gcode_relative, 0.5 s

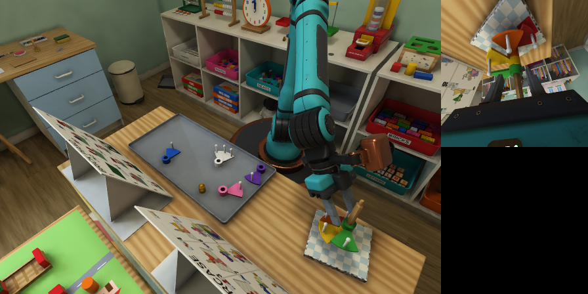R 685 -14 125, 54 34 -77, -54 84 0, 46. Camera 1015 -282 688, -72 -3 -69, 1 100 -6

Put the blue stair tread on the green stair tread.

G91 G1 X-86.2 Y-111.4 Z-4.4 A0.0 B0.4 C1.8 S46.3
